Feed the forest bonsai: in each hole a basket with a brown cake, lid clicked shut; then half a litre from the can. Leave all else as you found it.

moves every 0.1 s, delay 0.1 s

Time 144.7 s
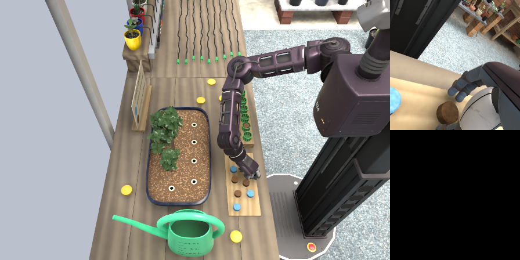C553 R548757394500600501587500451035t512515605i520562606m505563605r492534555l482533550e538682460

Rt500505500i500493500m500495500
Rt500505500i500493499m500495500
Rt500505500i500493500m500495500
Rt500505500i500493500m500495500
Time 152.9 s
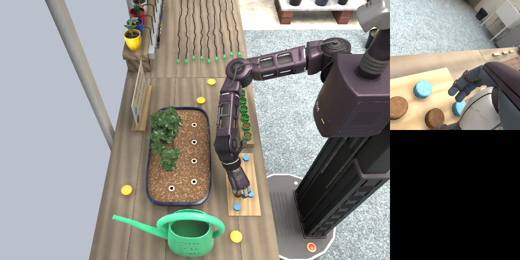C553 R537750373500600500551500414040t513513605i520565605m505565605r491534555l482534549e536680450

R501517500e503510495
R501512499e502506496
R501507499e501503497
hold
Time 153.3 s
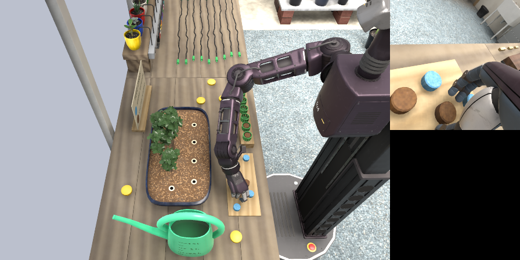C553 R537756373500600500551501414040t513513605i520565605m505565605r491534555l482534549e537683449

hold
Rt500505500i500495500m500495500l501499501
hold
Rt500505500i500495500m500495500
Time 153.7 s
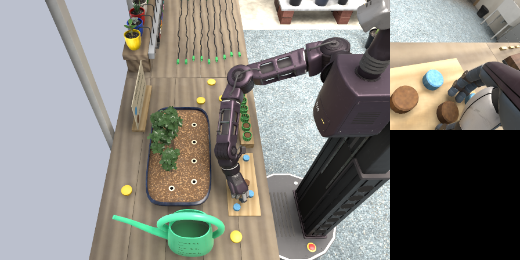C553 R537757373500600500551501414033t513516605i520562605m505562606r491534555l482533550e537683449

Rt500505500i500495500m500494500
Rt500504500i500495500m500494500
Rt500505500i500495500m500494500
Rt500505500i500495500m500494500
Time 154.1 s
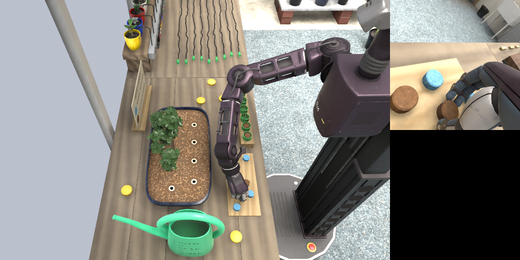C553 R537757373499600500551501414024t513520605i520556605m505556606r491534555l482533550e537683449

Rt499500500i500495500m500500499
Rt500503499i500499500m500498499
Rt500509498i499498499m500496498r500500499l500500499
Rt501510498r500500497l500500498
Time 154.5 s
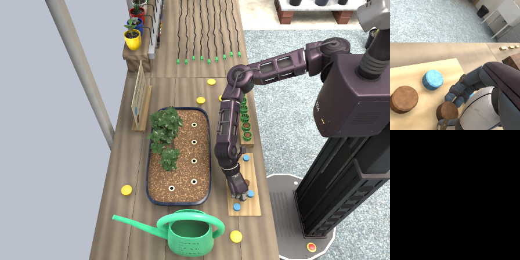C553 R537757373499600500551501414022t513520605i520555606m506556606r491534555l482533550e537683449

Rt501507498
Rl501500498
Rr500500498l501500498
Rt500507499
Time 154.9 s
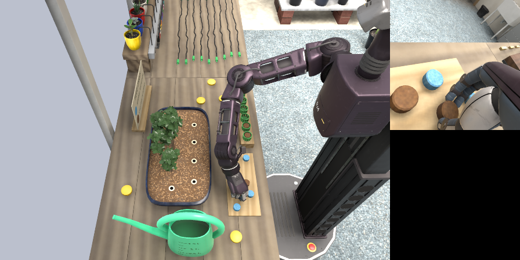C553 R537757373499600500551501414022t513521604i520555605m506556606r492534552l483533548e537683449

Rr500501498
R501495500l500501499
R501486499
R502478506500498500500r500501499l500501499
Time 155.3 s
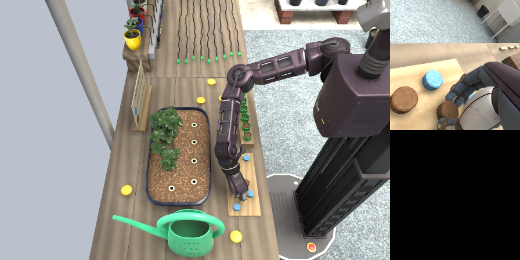C553 R537754373499600500551501414022t513521605i520555605m506556606r492534551l482533546e537681449

R504473517500496500500
R506475531500495500500
R508481542500494500500t500508498i500497499r500500499l500500499e501483538
R509486547500494499500t500509498m499495498e505485542
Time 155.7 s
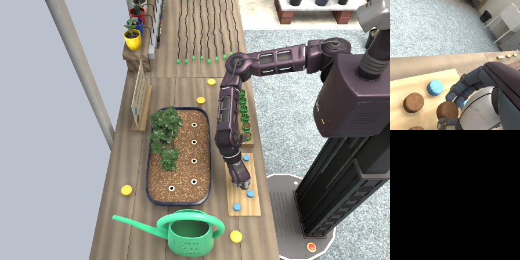C553 R539745384499600500556501417022t513521605i520555605m506556606r492535550l482534545e536674461

R509488549500494499500r500501498l500501499
R509488548501495499500
R509488548501495500500m500495499
R510488548501495500500e517488540
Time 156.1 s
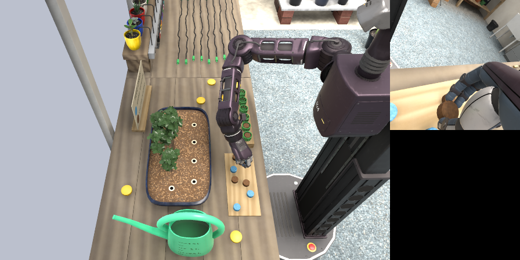C553 R542740404499600500562500422021t513521605i520555605m505556605r492536548l482535544e540670479

R511488548500495500500e521487542
R512489544500495499500e522488538
R511491538501496499500
R510493530501497499500
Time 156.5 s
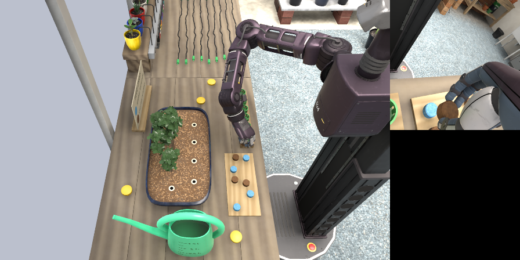C553 R546735422499600500567500426021t513521605i520555605m505556606r492536548l482535544e548665494

R508496521501498500500
R505497512500498500500
hold
hold
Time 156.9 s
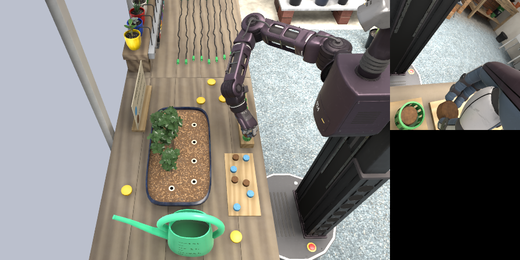C553 R548734429500600500569500428021t513521605i520555605m505556606r492536548l482535544e552664499

R500500499501500500500
hold
hold
B500499500
